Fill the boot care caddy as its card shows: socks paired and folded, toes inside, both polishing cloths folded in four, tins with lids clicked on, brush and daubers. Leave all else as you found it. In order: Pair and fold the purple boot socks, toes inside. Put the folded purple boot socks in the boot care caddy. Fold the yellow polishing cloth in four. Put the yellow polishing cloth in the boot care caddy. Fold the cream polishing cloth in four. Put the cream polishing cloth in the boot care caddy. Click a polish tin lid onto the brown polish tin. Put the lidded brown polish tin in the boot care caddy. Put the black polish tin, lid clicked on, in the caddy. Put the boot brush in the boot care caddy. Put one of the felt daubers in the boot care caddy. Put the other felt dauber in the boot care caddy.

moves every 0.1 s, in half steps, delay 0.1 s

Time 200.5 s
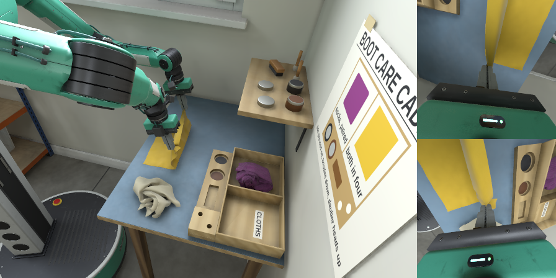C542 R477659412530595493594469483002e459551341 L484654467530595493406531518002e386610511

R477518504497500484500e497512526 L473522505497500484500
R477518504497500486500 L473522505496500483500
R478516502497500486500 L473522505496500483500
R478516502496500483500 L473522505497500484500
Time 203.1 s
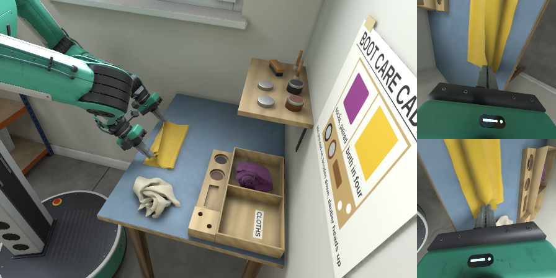C542 R457676417567573485572432487002e449573364 L463676472567573485428568512002e343617518

R487500500 L492502499
hold
hold
hold
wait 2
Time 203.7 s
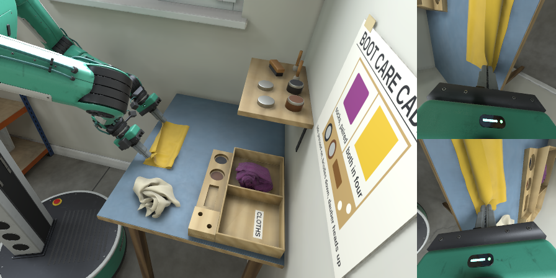C542 R454677417567573485572432487002e449574365 L461677472567573485428568512002e342617518

R501498498
hold
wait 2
R496496499500500500515 L498496499500500500514
R496494499500500500523 L496492499500500500522
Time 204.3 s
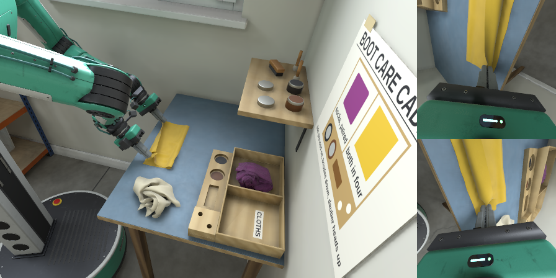C542 R455677417567573485572432487002e449574365 L461677472567573485428568512002e342617518

R494490500e502492507 L494490500
R489488500500500500525 L489488500
R480486503 L482484502
R471484504500500500504 L475478504500500500506
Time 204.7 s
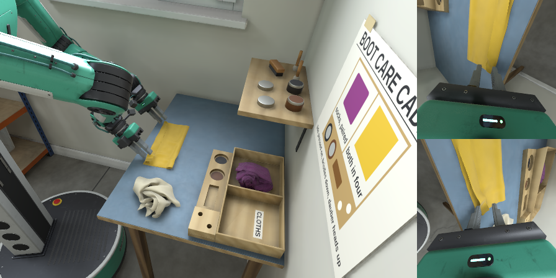C542 R453675418566573485572432487027e449572366 L460675473567573485428568512024e341617519

R461472507 L471468504502500501500
R459462508501500503504 L466462505500500504504e480486518
R463454508502500507500 L473458505502500507500
R473454505502500507500 L480458501502500507500
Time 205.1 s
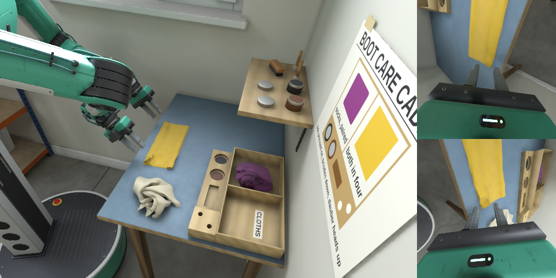C542 R445668420565575486573433487035e449571367 L453668474565575485426566512034e336614523

R485472501502500505500 L490472498
hold
R499498497
hold
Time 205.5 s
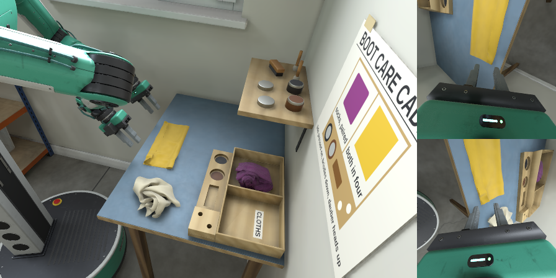C542 R442663420563577486576436487035e451567366 L452663474563576486425565513034e335612526

R501498498 L499498497501502503500
R507500492502502507500 L509500499504500508500
R514502484503502514503 L520502499503500514503
R521506478505500521500 L529506496503500520500
R524508477505498526506 L531508497505500526503
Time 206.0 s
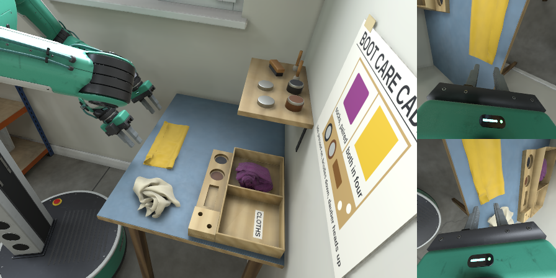C542 R444663419558580487579440485035e452566362 L454664475558580487421560514035e340612526

R524508481505500527500 L529510498507500526500
R519510484507500528509 L522512498507500526500
R518516487507500526500 L518516498507500528500
R514520490505500526500 L514518497505500527504
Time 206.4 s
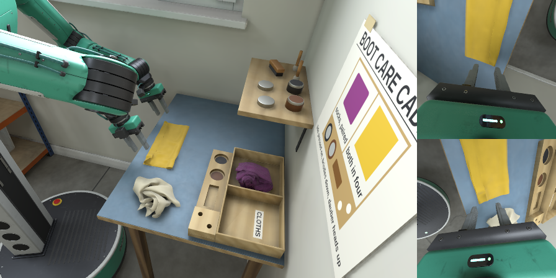C542 R449666415541591490589458484044e456563350 L460667474542590491411543516038e355613523

R511518493505500521500 L510514497505500521500
R508512496506500513500e501498485 L506510496503500514500
R501506496
R499500497501500503503
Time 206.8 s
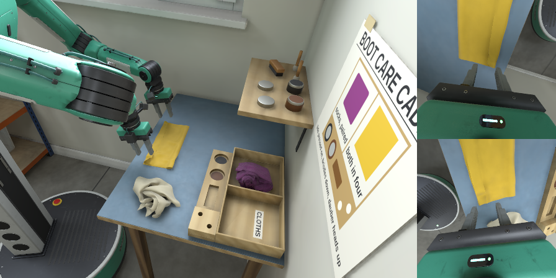C542 R452670414526596494595473482044e456562345 L463671474526596494405527518042e365613519

hold
hold
hold
hold
hold
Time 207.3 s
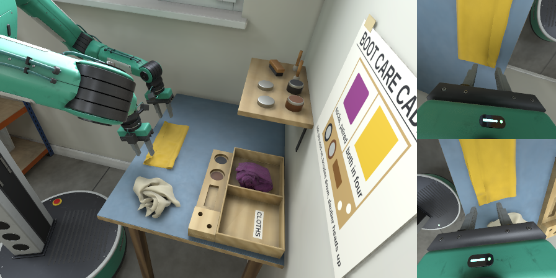C542 R452670414525597495595474482047e456562344 L463671474526596494405526518042e366613519

hold
R496500499
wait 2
R497498497
hold
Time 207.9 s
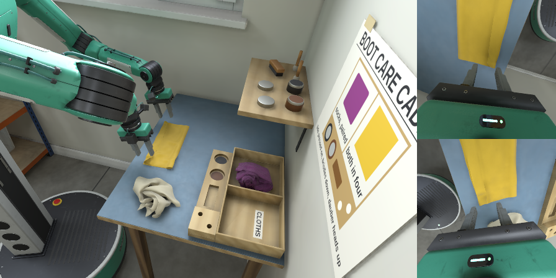C542 R452670414525597495595474482047e456562344 L463671474526596494405526518042e366613519

L498498499501500503500
R498500499500500504500 L496500499502500507500
R496504499502500511500 L495502496503500510504
R497510497504500518500 L493508497504500517500
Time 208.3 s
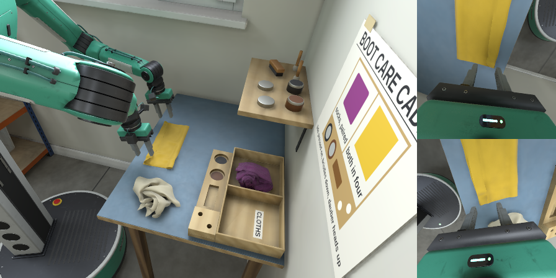C542 R452670414522597495596477482047e456562344 L463671474522597494404523518042e367613519

R495518496505500521500 L492514499505500521507
R494524498505500521500 L492520499505500521500
R494528498505500521500 L490524498505500521504
R494528498504500517500 L490524498504500517500
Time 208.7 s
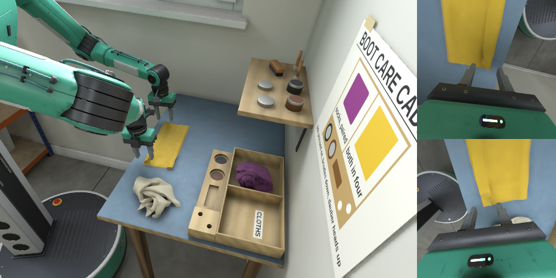C542 R451675414507600498598493481047e455565341 L461675474507600498402508518054e373613516

R494524498503500510500 L492520499502500511500
R496512499 L494512500
R498502499
hold
